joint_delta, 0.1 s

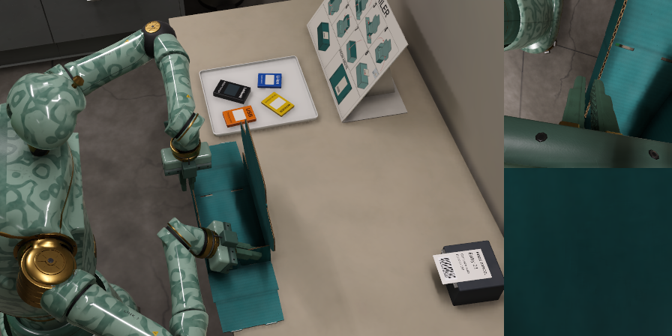R joints 81 42 -89 131 48 -111 127, 540 -144 48, 83 -2 -56, 3 100 1, 2. L joints 114 23 -92 114 136 -105 37, 411 44 110, -6 -3 -100, 100 6 -6, 8. Torso joints 214. Base. Camera 387 -1004 1483, 11 61 -79, 98 -20 -2

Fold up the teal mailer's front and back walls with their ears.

R493500491493477514501498 L494605512598478502509492 T498 B500500500
